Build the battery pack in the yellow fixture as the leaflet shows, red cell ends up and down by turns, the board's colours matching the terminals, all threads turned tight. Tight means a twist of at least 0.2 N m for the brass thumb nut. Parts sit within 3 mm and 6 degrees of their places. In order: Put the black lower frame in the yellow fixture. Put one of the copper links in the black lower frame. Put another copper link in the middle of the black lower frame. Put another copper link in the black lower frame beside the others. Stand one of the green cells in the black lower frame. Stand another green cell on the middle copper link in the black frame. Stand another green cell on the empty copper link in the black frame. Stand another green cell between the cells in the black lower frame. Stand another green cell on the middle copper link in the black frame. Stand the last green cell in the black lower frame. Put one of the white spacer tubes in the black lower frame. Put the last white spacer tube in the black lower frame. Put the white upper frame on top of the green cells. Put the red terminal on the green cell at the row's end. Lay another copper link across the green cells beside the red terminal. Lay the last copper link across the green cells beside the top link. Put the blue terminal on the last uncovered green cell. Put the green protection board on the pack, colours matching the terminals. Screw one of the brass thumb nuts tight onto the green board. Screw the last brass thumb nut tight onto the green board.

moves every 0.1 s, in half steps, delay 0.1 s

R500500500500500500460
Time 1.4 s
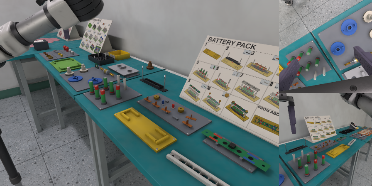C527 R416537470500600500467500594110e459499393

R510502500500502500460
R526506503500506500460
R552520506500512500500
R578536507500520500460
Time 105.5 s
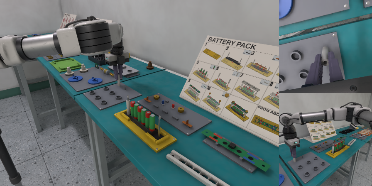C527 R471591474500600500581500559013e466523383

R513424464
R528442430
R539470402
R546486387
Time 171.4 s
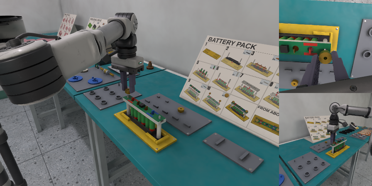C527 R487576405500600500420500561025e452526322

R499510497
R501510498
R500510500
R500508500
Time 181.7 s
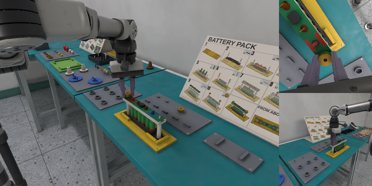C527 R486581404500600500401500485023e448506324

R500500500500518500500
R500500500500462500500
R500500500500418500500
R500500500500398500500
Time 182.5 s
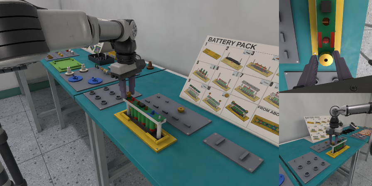C527 R486581404500600500442500418032e448511323

R500500500500394500500
R500500500500394500500
R500500500500396500500
R500500500498396499500
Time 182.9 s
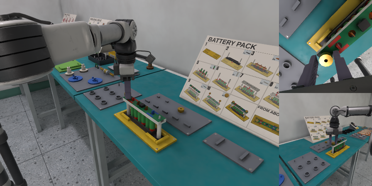C527 R486581404500600501518501402032e449517322

R500500500498396499500
R500500500500396500500
R500500500500396500500
R500500500500396500500
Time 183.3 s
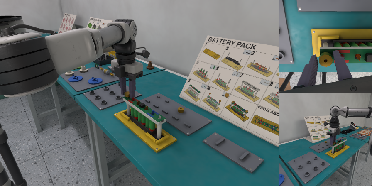C527 R487581404500600501582500443032e450522321

R500500500500396500500
R500500500500396500500
R500500500498396499500
R500500500498396499500
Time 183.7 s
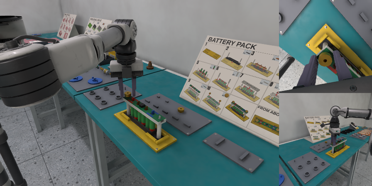C527 R486581404500600501599500517032e451526321

R500500500499396502500e507524504
R500500500499394502500
R500502500500394500500
R500500500498396499500
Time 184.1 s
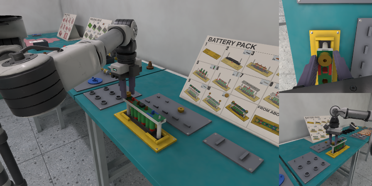C527 R486581404500600500557500582032e452531321

R500500500500396500500
R500500500500396500500
R501500498500396500481
R500500500498396499500
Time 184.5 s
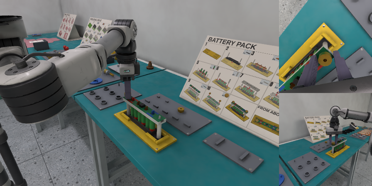C527 R486581404500600500483500598032e452534321

R500500500498404499500
R500500500500440500500
R500500500500478500500
hold
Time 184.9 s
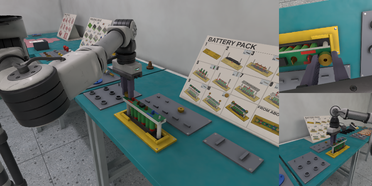C527 R486581404500600500433500574025e453536321

hold
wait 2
R500500500500544500500
R500500500500586500500
R500500500502602501500
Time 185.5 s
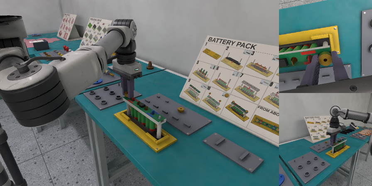C527 R486581404500600500442500582025e453535321

R500500500502604501500e498494499
R500500500502604501500
R499500502502604501500
R499500502503604499500
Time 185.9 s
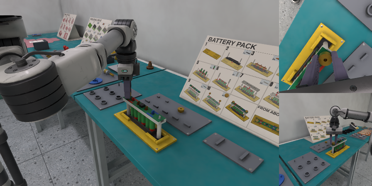C527 R487581404500600500516500599025e452533321

R499500502503604499500
R501500503503604499500
R502500501501604498500
R501500503501604498500
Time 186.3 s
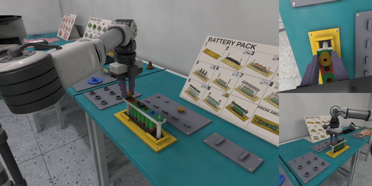C527 R486581404500600500581500559025e452529321

R501500503501604498500e496490495
R501500503501604498500
R501500503501604498500
R501502503501604498500
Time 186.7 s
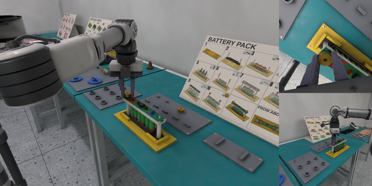C527 R486581404499600500599501485025e451526321

R502502501501604498500
R502502501501604498500
R502502501501604498500e496484500
R502502501501604498500
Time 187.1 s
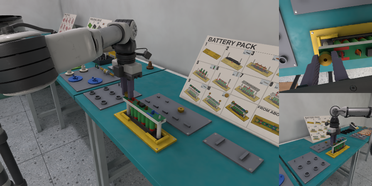C527 R486581404500600500559500419025e450521321

R502502501501604498500
R502502501501604498500
R502502501501604498500
R502502501502604501500
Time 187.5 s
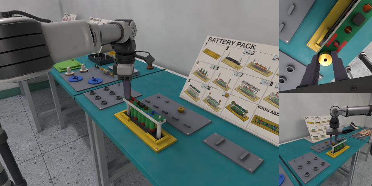C527 R486581404500600500485500401025e449516322

R502502501502604501500e495478504
R503502499501604498500
R503502499501604498510e495476506
R502502501500606500508
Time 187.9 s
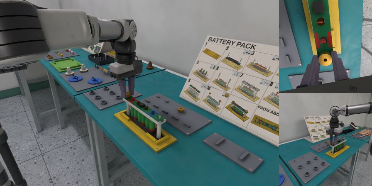C527 R486581404500600500420500440025e448510323

R502502501500598500500
R502502501500562500500
R500500500500518500500
R500498500501462498500
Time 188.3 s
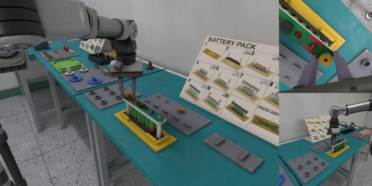C527 R487581404500600500400500502033e448505325

R501500498501418498500e503530490
R500500500500400500500
R500500500498396499500
R500500500498394499500
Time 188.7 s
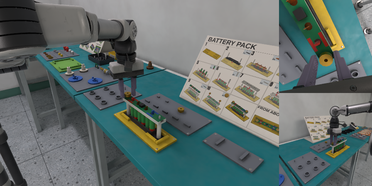C527 R487581404500600501411500455033e448509323

R500500500500396500500
R501500498500396500500
R500500500498396499500e508532497
R500500500498396499500
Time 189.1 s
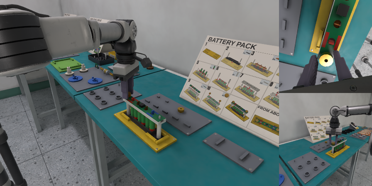C527 R487581404500600501469501405033e449515322

R500502500500396500500
R500500500500396500500
R500500500500396500500
R500500500498394499500
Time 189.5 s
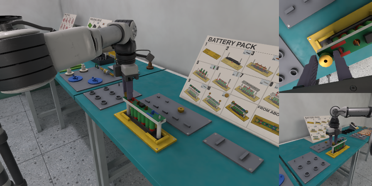C527 R487581404501600501545500411033e450521321

R500500500498394499500
R500500500499396502500
R500500500499396502500
R500500500500396500500
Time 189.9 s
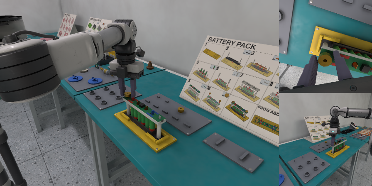C527 R487581404500600500595500469033e451525321

R500500500500396500500
R500500500500396500500
R500500500500396500500
R500500500498396499500
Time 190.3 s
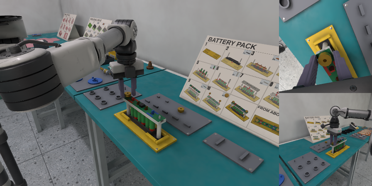C527 R487581404500600501589500545033e451529321

R500500500498396499500
R500500500500396500500
R500500500500396500500
R500500500500396500500e504520505
